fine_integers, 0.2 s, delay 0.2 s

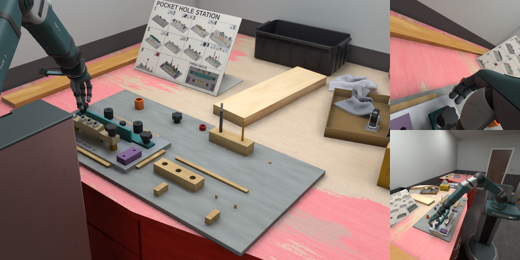R 417 -561 72, 0 0 -100, 52 -85 0, 47, tips 8 13 124, 24 75 125, 6 75 126. Base. Camera -736 308 779, 53 -68 -50, -78 -62 1
41655,-56150,7194,30233,8454,-7,4709,843,1278,12444,2391,7475,12543,622,7499,12552,0,0,0

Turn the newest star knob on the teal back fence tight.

43934,-57383,7102,30170,8783,-53,3499,1936,1632,12478,2386,7456,12540,624,7546,12559,9,0,10
